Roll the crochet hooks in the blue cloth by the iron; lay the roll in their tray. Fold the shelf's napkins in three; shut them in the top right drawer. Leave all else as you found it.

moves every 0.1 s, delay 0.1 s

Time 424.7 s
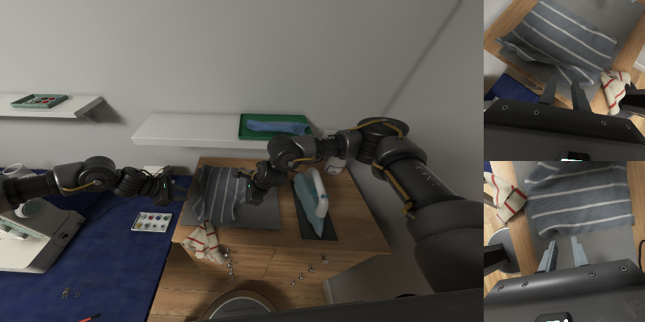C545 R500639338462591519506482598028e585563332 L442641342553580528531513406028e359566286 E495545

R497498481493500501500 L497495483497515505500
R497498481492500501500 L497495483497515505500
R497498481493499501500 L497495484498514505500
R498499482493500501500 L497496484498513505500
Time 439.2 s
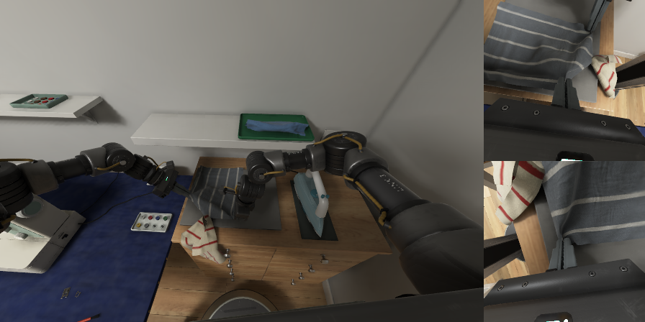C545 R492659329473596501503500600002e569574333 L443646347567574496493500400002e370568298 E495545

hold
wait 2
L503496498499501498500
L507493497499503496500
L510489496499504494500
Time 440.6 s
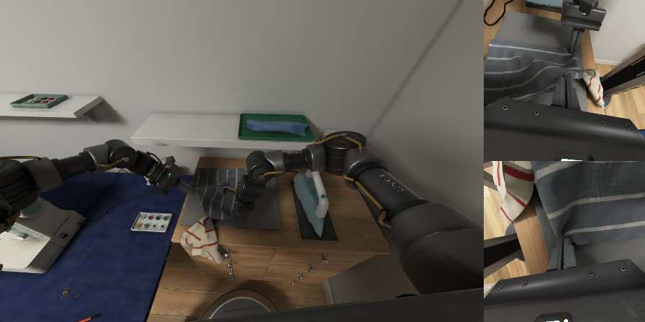C545 R492660329473596501503500600002e569574333 L451637343577561484480500402002e371568299 E495545

hold
hold
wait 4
L504501502500500501500
L508502505501500502500
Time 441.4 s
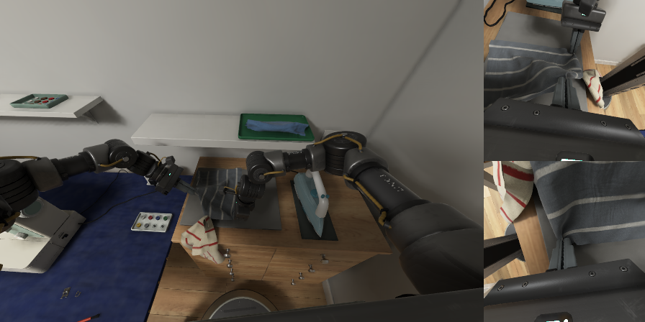C545 R492660329473596501503500600002e569574333 L452637343577562485480500402002e372568300 E495545

L512503508502499503500
L515504509502499504500
L516505509502498505500
L515506509502498505500
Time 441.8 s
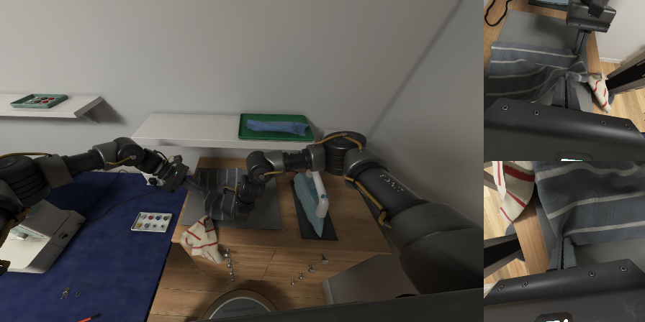C545 R492660329473596501503500600002e569574333 L458639347574566487482501402002e376568303 E495545

L514507509503498505500
L513508508503498505500
L513510508503497505500
L513511507503496505500
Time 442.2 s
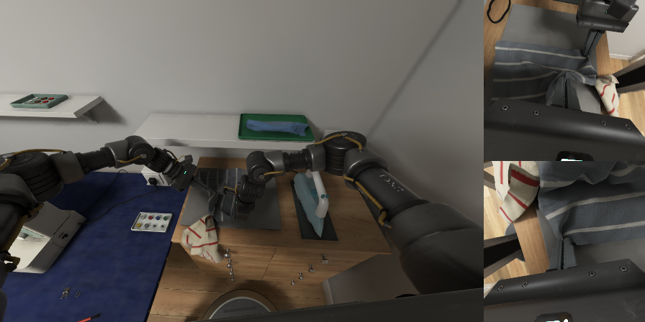C545 R492660329473596501503500600002e569574333 L463642350569572492484504401002e381569307 E495545

L512513507503496505500
L511514507504496506500
L511516507504495506500
L510516506504495506500
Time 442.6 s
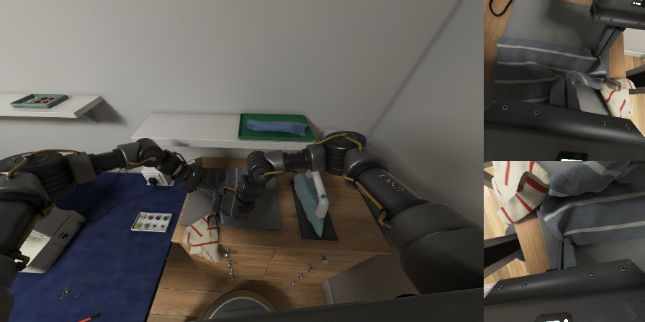C545 R492660329473596501503500600002e569574333 L468647353564577499489507401002e384570308 E495545

L510516504504496506500
L508515503504497507500
L507513501504498506500
L504509501503499505500
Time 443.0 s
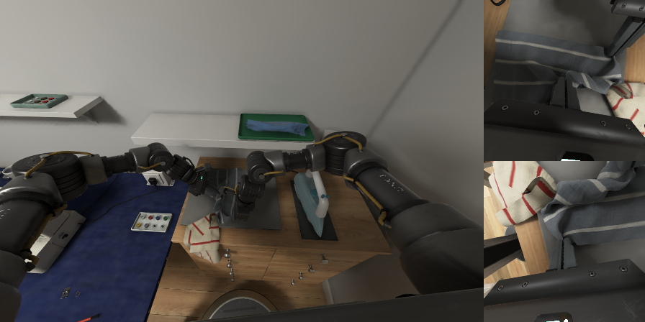C545 R492660329473596501503500600002e569574333 L472654355556582507494513401002e390573311 E495545

L502505501502499503500
hold
hold
hold
hold
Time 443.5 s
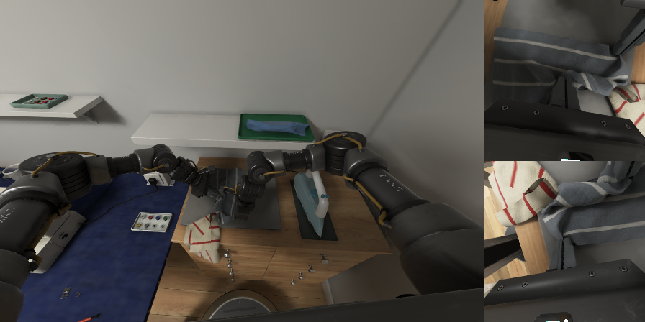C545 R492660329473596501503500600002e569574333 L472656355554584509494514401002e391573311 E495545

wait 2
L500502497500500500510
L500504494500500500512
hold
L500501498500500500512
hold
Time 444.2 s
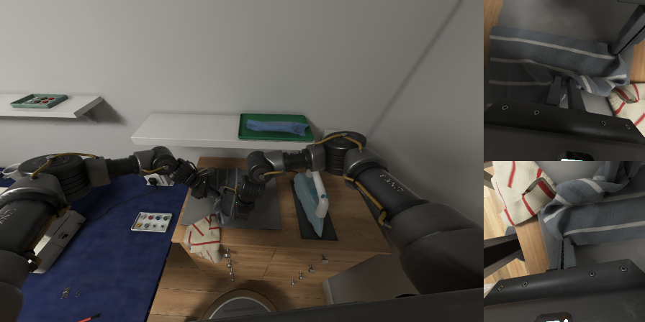C545 R492660329473596501503500600002e569574333 L472657353554584509494514401014e390574311 E495545

L499499499
L496495499499500499500
L491490498498501498500
L485484496498501497500
